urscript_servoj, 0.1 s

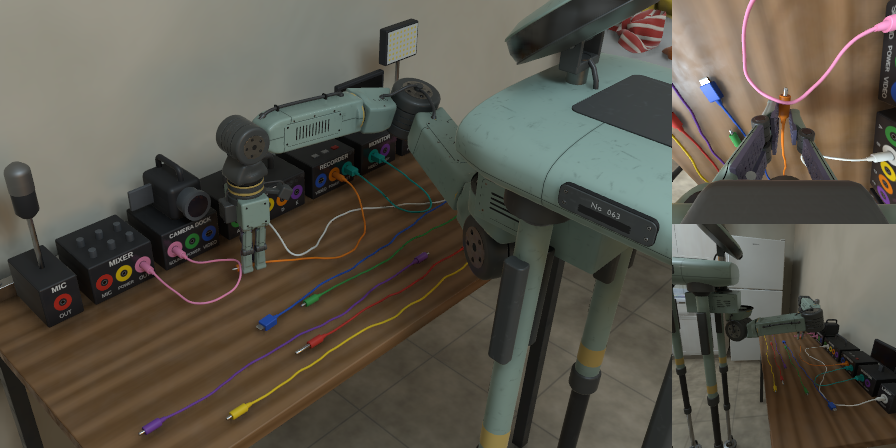R joints 27 102 -80 111 105 -94 11, 611 231 66, 0 0 -100, 97 -25 0, 13. Torso joints 576. Base. Camera -337 893 905, 61 -57 -55, -68 -74 0
servoj([0.4627, 1.7782, -1.3999, 1.9458, 1.8260, -1.6471, 0.1952])
rq_move(228)
set_torso([0.576])
set_base([0.000, 0.000, 0.0000])

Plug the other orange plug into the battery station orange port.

servoj([0.5476, 1.8061, -1.3811, 1.9680, 1.8601, -1.6473, 0.2969])
rq_move(255)
